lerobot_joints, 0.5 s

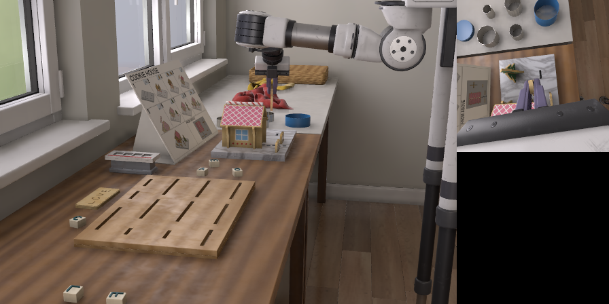R joints -4 96 94 99 91 59 -14, 616 -472 181, 6 -44 -89, -99 -12 -1, 7. Torso joints 652. Base. Camera 335 1538 511, 20 -94 -26, -98 -21 0
{"j1.pos": -3.6, "j2.pos": 96.3, "j3.pos": 94.2, "j4.pos": 99.3, "j5.pos": 91.4, "j6.pos": 59.0, "j7.pos": -14.0, "grip.pos": 6, "t1.pos": 651.9, "forward.pos": 0.0, "left.pos": 0.0, "turn_left.pos": 0.0}

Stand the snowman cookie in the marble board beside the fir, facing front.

{"j1.pos": 2.3, "j2.pos": 90.1, "j3.pos": 98.7, "j4.pos": 93.3, "j5.pos": 93.9, "j6.pos": 55.0, "j7.pos": -6.6, "grip.pos": 7, "t1.pos": 651.9, "forward.pos": -0.1, "left.pos": -0.2, "turn_left.pos": 0.0}
